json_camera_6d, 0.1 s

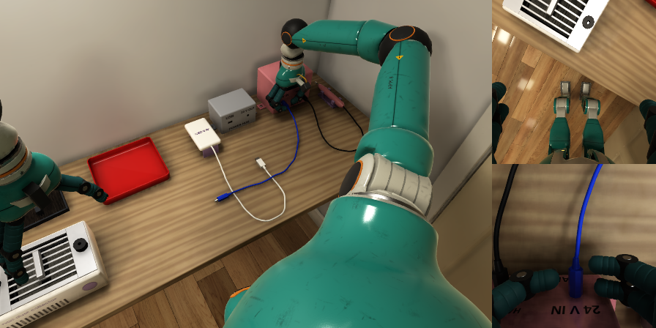R 126 -176 1037, 1 65 76, -85 41 -34, 27, tips 0 -22 130, 12 21 131, -12 25 130. L -271 97 496, 0 64 77, 54 -65 54, 126, tips 0 75 145, 12 -74 147, -12 -74 147. Base. Camera 1503, 0 -64 -77
{"right": {"position": [0.126, -0.176, 1.037], "rotation": [0.530, 0.641, -0.556, -0.848, 0.405, -0.342], "gripper": 0.027, "thumb": [0.000, -0.022, 0.130], "index": [0.012, 0.021, 0.131], "middle": [-0.012, 0.025, 0.130]}, "left": {"position": [-0.271, 0.097, 0.496], "rotation": [-0.840, -0.419, 0.345, 0.542, -0.647, 0.536], "gripper": 0.126, "thumb": [0.000, 0.075, 0.145], "index": [0.012, -0.074, 0.147], "middle": [-0.012, -0.074, 0.147]}, "base": [0.000, 0.000, 0.000]}

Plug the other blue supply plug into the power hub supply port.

{"right": {"position": [0.129, -0.172, 1.005], "rotation": [0.566, 0.622, -0.540, -0.824, 0.433, -0.365], "gripper": 0.033, "thumb": [0.000, -0.025, 0.130], "index": [0.012, 0.024, 0.131], "middle": [-0.012, 0.024, 0.131]}, "left": {"position": [-0.271, 0.097, 0.496], "rotation": [-0.840, -0.419, 0.345, 0.542, -0.647, 0.536], "gripper": 0.126, "thumb": [0.000, 0.075, 0.145], "index": [0.012, -0.074, 0.147], "middle": [-0.012, -0.074, 0.147]}, "base": [0.000, 0.000, 0.000]}
